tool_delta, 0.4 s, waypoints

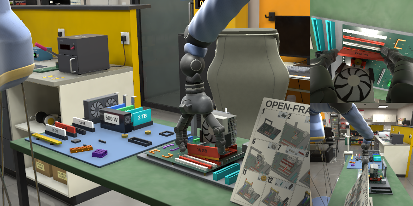R 128 502 1458, 8 99 -7, -75 10 66, 124, tips 0 -77 176, 15 65 179, -15 76 177. Base. Camera 577, -1 24 97, 100 4 0

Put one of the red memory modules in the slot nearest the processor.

R500500500500500500512t500494500i500510500m500506500 B500500500
